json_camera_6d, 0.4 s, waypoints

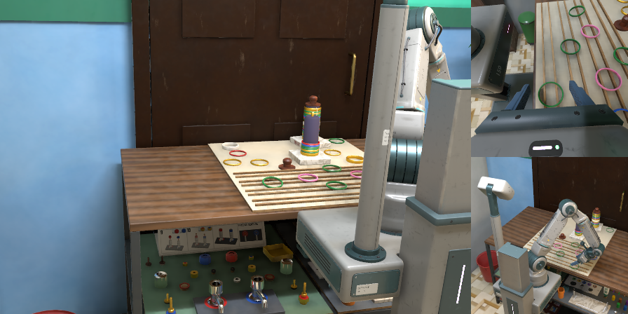R 488 55 1580, -71 70 6, -24 -32 92, 80. Base. Camera 599, 3 -95 -31
{"arm": {"position": [0.488, 0.055, 1.580], "rotation": [-0.661, -0.636, -0.398, -0.243, -0.320, 0.916], "gripper": 0.080}, "base": [0.000, 0.000, 0.000]}

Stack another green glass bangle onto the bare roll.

{"arm": {"position": [0.485, 0.098, 1.595], "rotation": [-0.662, -0.635, -0.398, -0.245, -0.318, 0.916], "gripper": 0.080}, "base": [0.000, 0.000, 0.000]}
